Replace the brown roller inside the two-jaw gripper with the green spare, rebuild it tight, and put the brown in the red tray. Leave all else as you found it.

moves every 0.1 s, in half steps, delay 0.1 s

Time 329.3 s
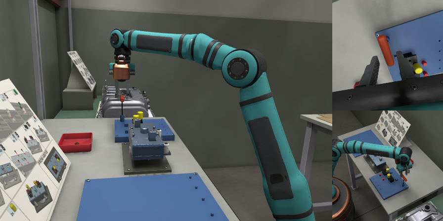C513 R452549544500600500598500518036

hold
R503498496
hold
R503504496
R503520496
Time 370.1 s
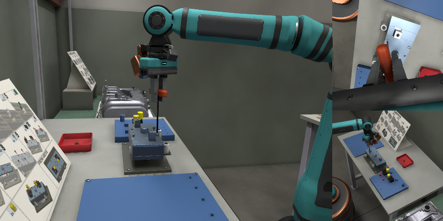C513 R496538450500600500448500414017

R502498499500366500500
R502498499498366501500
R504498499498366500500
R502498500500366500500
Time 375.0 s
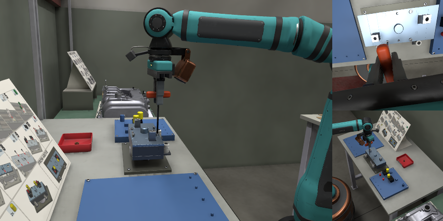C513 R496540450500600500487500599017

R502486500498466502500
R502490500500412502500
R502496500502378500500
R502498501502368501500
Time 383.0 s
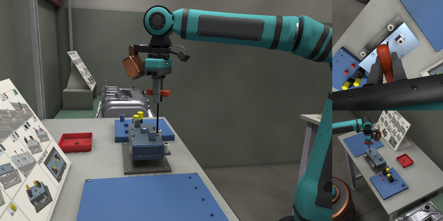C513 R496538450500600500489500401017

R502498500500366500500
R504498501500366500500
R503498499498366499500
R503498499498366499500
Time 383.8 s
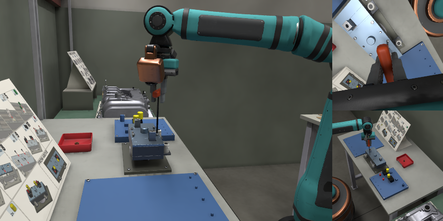C513 R496538450500600500600500497017

R502498500500372500500
R504500501502412501500
R503504499501456498500
R503506500
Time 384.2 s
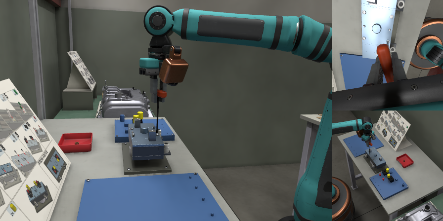C513 R496538450500600500579500561017

R501506498
hold
R503500500
hold
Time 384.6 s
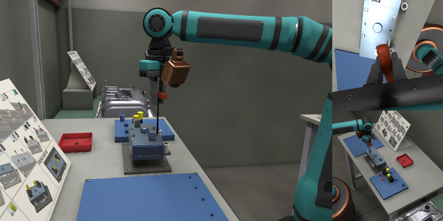C513 R496540450500600500578500562017

hold
hold
R501498498500542500500
R501498498500586500500
R501498498500620500500
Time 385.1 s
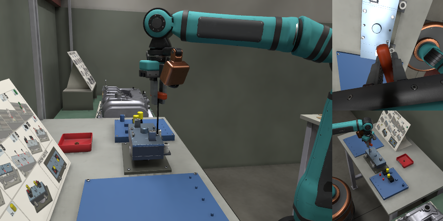C513 R496540450501600500594499535017

R503498499499626502500
R502498501499628502500
R502498500500628502500
R502498500500630502500
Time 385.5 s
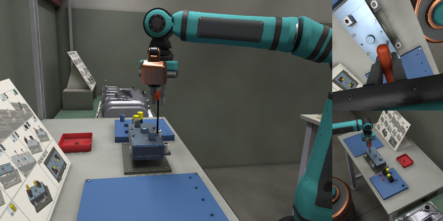C513 R496540450500600500591499459017

R502498499501628502500
R502498499501628502500
R501498499501628501500
R502498501500628500500
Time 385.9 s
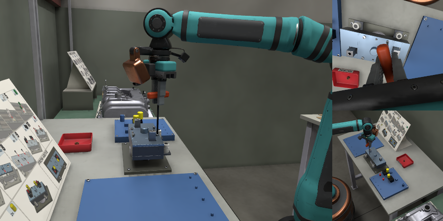C513 R496540450500600500544500410017

R502498501499628502500
R502498501499628502500
R502498500502628502500
R502498500502628500500
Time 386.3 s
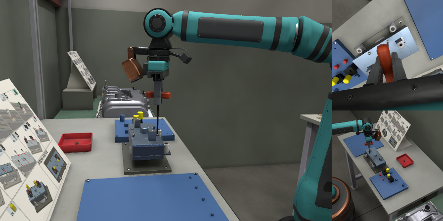C513 R496540450500600500467500406017

R502498499500622500500
R502498499500584500500
R502498499501542502500
hold
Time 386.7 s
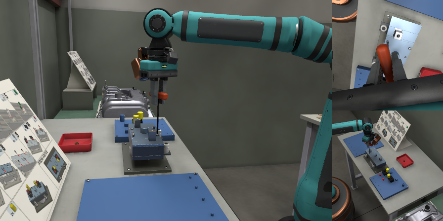C513 R496540450500600500422500438017

R503498500500502500500
R502498501
hold
hold
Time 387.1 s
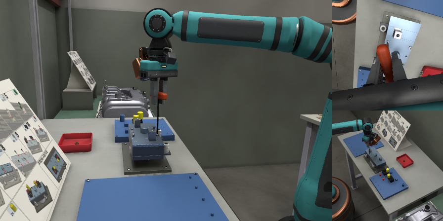C513 R496540450500600500421500438017

hold
R503498500502514501500
R503498500502526501500
R503498500500536500500
R502498501500538500500
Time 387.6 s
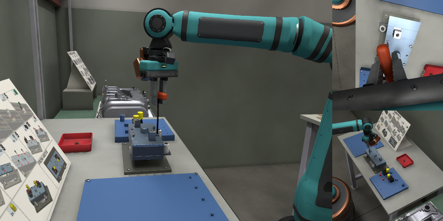C513 R496540450500600500416500446017

R500498500500538500500
R503498499500538500500
R503498499500538500500
R503498499500538500500
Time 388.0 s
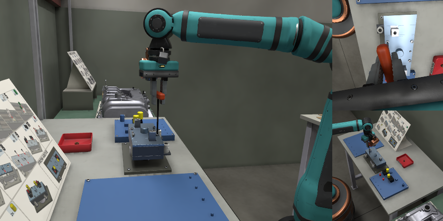C513 R496540450500600500405500470017

R502498501500538500500
R502498500500538500500
R502498500500538500500
R502498500500538500500
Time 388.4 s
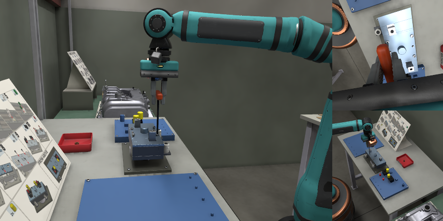C513 R496540450500600500401500490017

R502498500500532500500
R502498500500524500500
R502498500500516500500
R502498500500514500500
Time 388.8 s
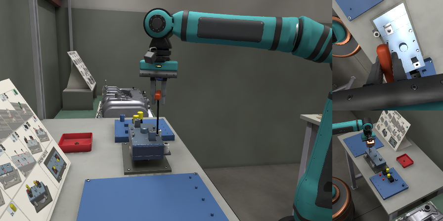C513 R496540450500600500400500507017

R502498500500514500500
R502498500500516500500
R502498500500516500500
R502498500500516500500
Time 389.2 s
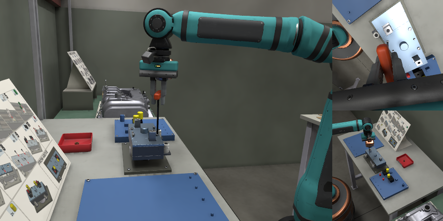C513 R496540450500600500401500515017

R502498500500516500500
R502498500500516500500
R502498500500498500500
hold
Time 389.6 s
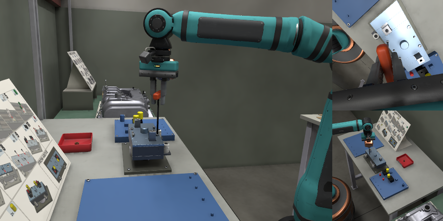C513 R496540450500600500403500522017

hold
R502498500500498500500
hold
R502498500500492500500
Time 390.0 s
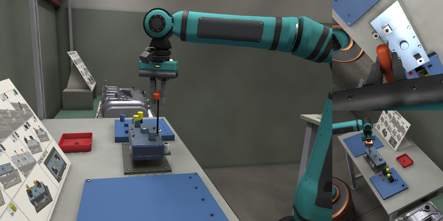C513 R496540450500600500402500518017

R502498500500482500500
R502490500500474500500
R502478500500474500500
R498468498500462502500
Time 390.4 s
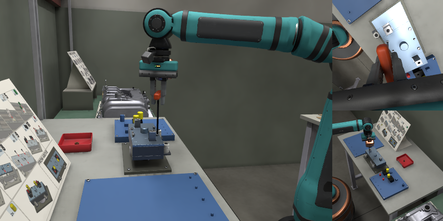C513 R496539450500600500400500508017

R492470496500434502500
R486478496500404500500
R484484496500382500500
R485490496500372500500
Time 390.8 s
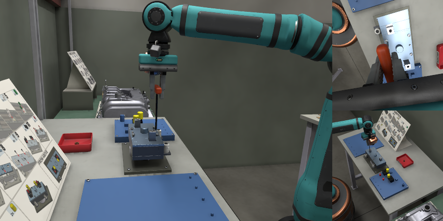C513 R493535450500600500410500457017

R485490495500368500500
R482492494500366500500
R480494496500366500500
R482494496500366500500
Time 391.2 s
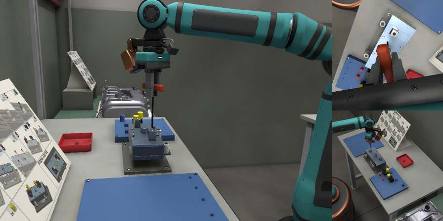C513 R490533449500600501461501408017

R484494495498368501500
R483492496498368500500
R483494494500366500500
R480494496500366500500
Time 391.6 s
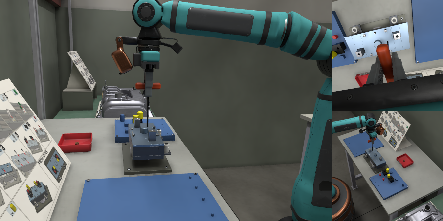C513 R487533448500600500540500408017

R482494495500366500500
R483492495500368500500
R484492495500368500500
R482492495500368500500
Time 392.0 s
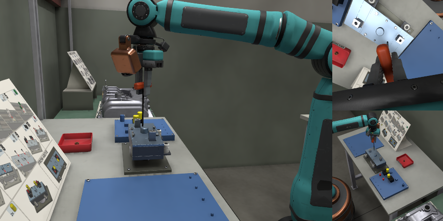C513 R483532447500600500594500467017

R483494496500366500500
R482494497500366500500
R483494495500368500500
R484494496501382498500
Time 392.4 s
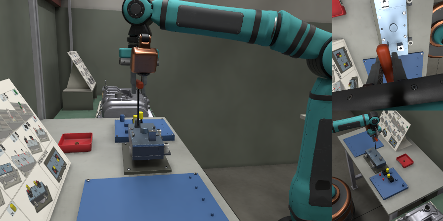C513 R480531447499600500589501547017

R488494497501404498500
R491496497500434500500
R496496498500466500500
hold
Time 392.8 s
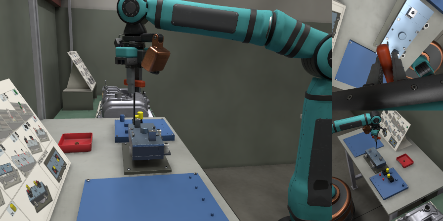C513 R477531446500600500551500586017

R503496501500498500500
hold
hold
R502498499
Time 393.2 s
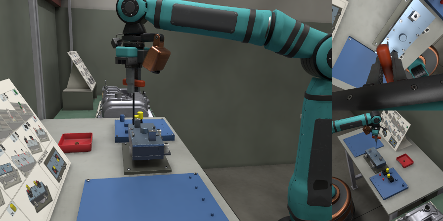C513 R477531446500600500548500588017

R502506499501498502500
R502520499
R503532501
R502536499500500500500
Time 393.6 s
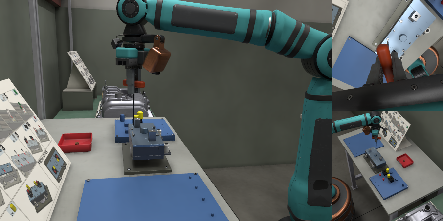C513 R477533446499600500548500588017

R503532501
R502524499
R503514501
hold
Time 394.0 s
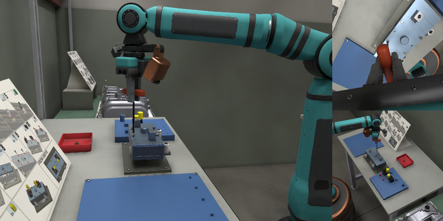C513 R477539446500600500548500588017

R502500499
hold
hold
R502498499500544500500
R502498499500590500500
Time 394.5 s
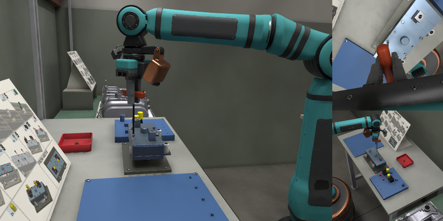C513 R477539446500600500548500588017

R502498499500624500500
R503498500499632501500
R503498500499634502500
R503498499499636502500
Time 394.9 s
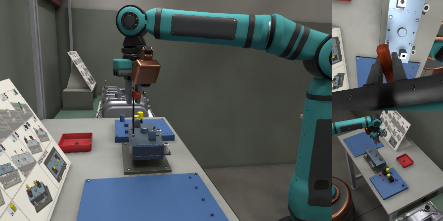C513 R477539446500600500594500534017

R502498499500636500500
R502498500500636500500
R502498500498636500500
R502498499498636501500
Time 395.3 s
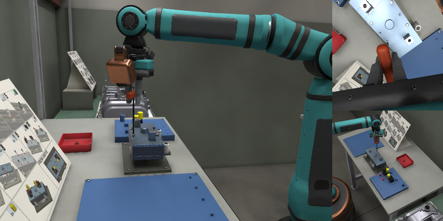C513 R477539446500600500588500453017

R502498499500636500500
R503498500500636500500
R503498499500636500500
R502498501499636502500
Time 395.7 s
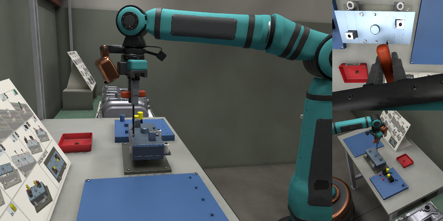C513 R477539446500600500524500403017

R502498500500636500500
R502498500500636500500
R502498499500636500500
R502498499500636500500
